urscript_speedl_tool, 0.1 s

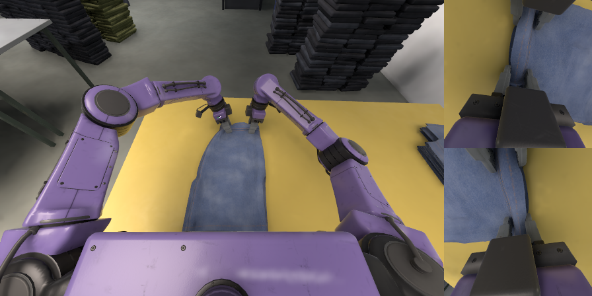R 139 546 453, -10 98 -14, 1 14 99, 31. L 31 543 456, 38 92 -13, 0 -14 -99, 32. Base. Head 0 58. Camera 1343, 0 85 53, 100 0 0

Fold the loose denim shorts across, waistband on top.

speedl(in_tool([-0.002, -0.014, 0.003, 0.08, 0.01, 0.00]), a=5) # right
rq_move(186) # right
speedl(in_tool([-0.007, 0.006, 0.007, -0.18, 0.08, -0.05]), a=5) # left
rq_move(188) # left
set_base([0.000, 0.000, 0.00])
set_head([0.00, 0.00])
